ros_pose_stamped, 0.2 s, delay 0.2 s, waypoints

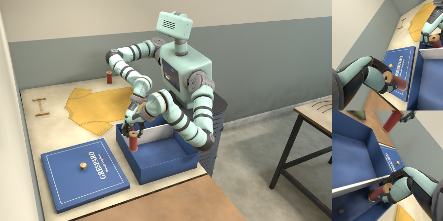R 428 191 103, -1 -2 -100, 87 50 -2, 26, tips 13 20 104, 18 57 106, 3 61 105. L 498 389 217, 0 0 -100, -81 58 0, 28, tips 13 -19 104, 18 -59 105, 4 -61 105. Base. Camera 846 1207 923, -43 -72 -55, -88 46 8
right_pose: {position: {x: 0.4280, y: 0.1906, z: 0.1032}, orientation: {x: 0.501, y: 0.865, z: -0.012, w: 0.002}}
right_gripper: {position: 0.0265}
right_thumb: {thumb_x: 0.0126, thumb_y: 0.0200, thumb_z: 0.1044}
right_index: {index_x: 0.0178, index_y: 0.0566, index_z: 0.1055}
right_middle: {middle_x: 0.0034, middle_y: 0.0614, middle_z: 0.1052}
left_pose: {position: {x: 0.4984, y: 0.3889, z: 0.2168}, orientation: {x: 0.458, y: -0.889, z: 0.000, w: 0.000}}
left_gripper: {position: 0.0282}
left_thumb: {thumb_x: 0.0125, thumb_y: -0.0192, thumb_z: 0.1045}
left_index: {index_x: 0.0178, index_y: -0.0587, index_z: 0.1053}
left_middle: {middle_x: 0.0037, middle_y: -0.0612, middle_z: 0.1051}
base: {forward: 0.0000, left: 0.0000, turn_left: 0.000}

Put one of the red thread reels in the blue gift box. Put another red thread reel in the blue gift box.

right_pose: {position: {x: 0.4280, y: 0.1909, z: 0.0995}, orientation: {x: 0.502, y: 0.865, z: -0.011, w: 0.002}}
right_gripper: {position: 0.0108}
right_thumb: {thumb_x: 0.0134, thumb_y: 0.0303, thumb_z: 0.1021}
right_index: {index_x: 0.0174, index_y: 0.0523, index_z: 0.1045}
right_middle: {middle_x: 0.0037, middle_y: 0.0557, middle_z: 0.1035}
left_pose: {position: {x: 0.4983, y: 0.3889, z: 0.2170}, orientation: {x: 0.458, y: -0.889, z: 0.000, w: 0.000}}
left_gripper: {position: 0.0126}
left_thumb: {thumb_x: 0.0123, thumb_y: -0.0295, thumb_z: 0.1023}
left_index: {index_x: 0.0175, index_y: -0.0537, index_z: 0.1043}
left_middle: {middle_x: 0.0043, middle_y: -0.0552, middle_z: 0.1029}
base: {forward: 0.0001, left: 0.0010, turn_left: -0.001}
